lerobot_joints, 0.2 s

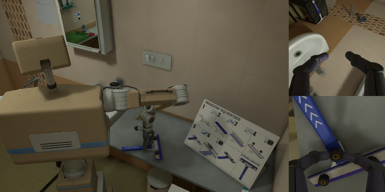R joints 64 82 -115 126 -47 -31 154, 156 -420 22, 0 0 -100, 86 -51 0, 20, tips 0 -20 130, 0 17 130. L joints 19 46 -37 139 8 -86 -104, 452 287 271, 86 9 -51, 42 46 78, 35, tips 0 26 146, 0 -26 146. Torso joints 606. Base. Camera -799 -300 1076, 82 -9 -57, -11 -99 -1
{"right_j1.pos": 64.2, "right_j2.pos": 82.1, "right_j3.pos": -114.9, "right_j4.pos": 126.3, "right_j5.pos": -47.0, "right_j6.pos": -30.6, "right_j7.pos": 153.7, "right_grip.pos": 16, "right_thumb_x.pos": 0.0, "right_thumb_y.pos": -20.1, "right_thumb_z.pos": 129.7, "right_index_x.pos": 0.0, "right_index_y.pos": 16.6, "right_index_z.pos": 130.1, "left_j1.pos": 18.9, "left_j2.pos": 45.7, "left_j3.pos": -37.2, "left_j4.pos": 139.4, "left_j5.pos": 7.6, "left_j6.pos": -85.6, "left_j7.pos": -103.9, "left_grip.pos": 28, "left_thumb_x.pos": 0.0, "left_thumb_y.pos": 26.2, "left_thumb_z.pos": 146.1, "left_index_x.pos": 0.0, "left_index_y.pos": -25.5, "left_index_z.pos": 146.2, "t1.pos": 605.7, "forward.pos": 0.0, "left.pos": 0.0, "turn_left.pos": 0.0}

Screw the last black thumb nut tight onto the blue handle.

{"right_j1.pos": 63.8, "right_j2.pos": 82.1, "right_j3.pos": -114.4, "right_j4.pos": 126.2, "right_j5.pos": -47.1, "right_j6.pos": -30.5, "right_j7.pos": 159.2, "right_grip.pos": 4, "right_thumb_x.pos": 0.0, "right_thumb_y.pos": -17.6, "right_thumb_z.pos": 128.8, "right_index_x.pos": 0.0, "right_index_y.pos": 12.0, "right_index_z.pos": 128.5, "left_j1.pos": 18.9, "left_j2.pos": 45.7, "left_j3.pos": -37.2, "left_j4.pos": 139.4, "left_j5.pos": 7.6, "left_j6.pos": -85.6, "left_j7.pos": -103.9, "left_grip.pos": 28, "left_thumb_x.pos": 0.0, "left_thumb_y.pos": 26.4, "left_thumb_z.pos": 146.2, "left_index_x.pos": 0.0, "left_index_y.pos": -25.8, "left_index_z.pos": 146.2, "t1.pos": 605.7, "forward.pos": 0.0, "left.pos": 0.0, "turn_left.pos": 0.0}
